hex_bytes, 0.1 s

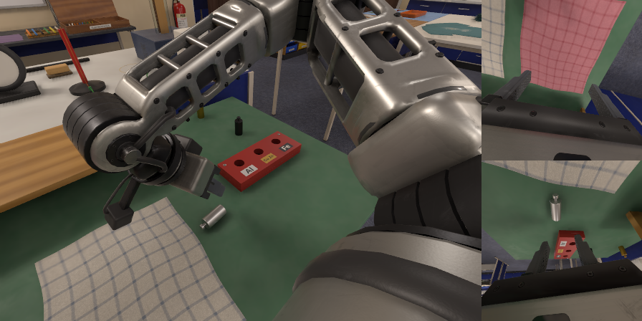R -64 294 273, 29 84 46, -88 5 47, 48. L -437 245 -37, 0 100 0, -72 0 -69, 110. Base. Head -44 41. Camera 404, 0 65 76, 100 0 0

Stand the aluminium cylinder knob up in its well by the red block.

85F7F28048507B98C4904800800800800800800000800800800800800
